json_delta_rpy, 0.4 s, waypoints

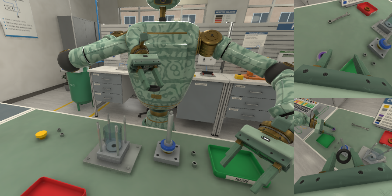R 424 32 226, 53 51 -67, 70 -72 1, 44. L 565 284 56, 46 -59 -67, -78 -63 1, 67. Base. Camera 858 111 351, -91 -21 -37, -24 97 2

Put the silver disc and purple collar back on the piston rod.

{"right": {"position": {"x": -0.9, "y": 4.0, "z": 2.3}, "rotation": {"roll": 0.1, "pitch": 0.4, "yaw": -0.3}, "grip": 0.31}, "left": {"position": {"x": 30.5, "y": 52.9, "z": -6.3}, "rotation": {"roll": -0.2, "pitch": -0.1, "yaw": 5.2}}, "base": {"forward": 0.1, "left": 0.0, "turn_left": 0.0}}
